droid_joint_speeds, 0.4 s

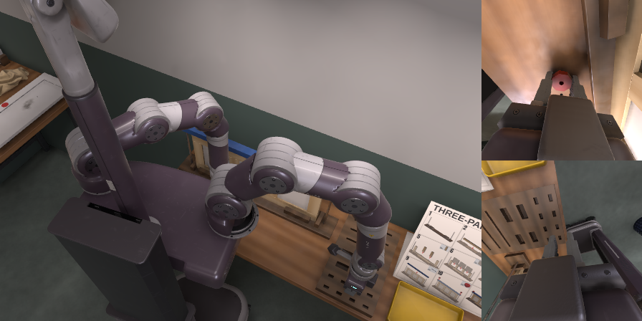R joints 84 38 48 81 0 12 16, 99 -538 152, 0 0 -100, -99 17 0, 21. L joints -40 82 12 87 3 0 91, 323 -37 19, 0 0 -100, 81 -59 -1, 36. Torso joints 891. Base. Camera -400 -393 1276, 58 22 -78, 34 -94 -2

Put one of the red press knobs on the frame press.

[0.00, -0.02, 0.07, -0.06, 0.00, 0.01, 0.00, 0.78, -0.03, -0.44, 0.41, 0.04, 0.05, -0.01, 0.05, 0.72, 0.004, 0.000, 0.000, 0.000]
